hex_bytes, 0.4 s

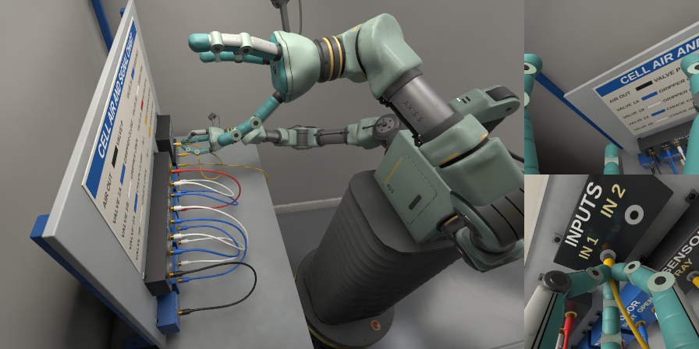R -229 673 743, -97 12 -21, 12 99 2, 1, tips 0 -8 145, 8 3 146, -7 4 146. L -54 197 348, -96 17 -21, -21 0 98, 142, tips 0 82 147, 71 -41 147, -71 -41 147. Base. Camera 1732, 6 74 67, 100 -8 0

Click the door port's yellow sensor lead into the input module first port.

7FB7D3847800800800B2980084C7AB7B37D477A84C7D97718027FF7F7800800800000800800800800800800800800800800800800
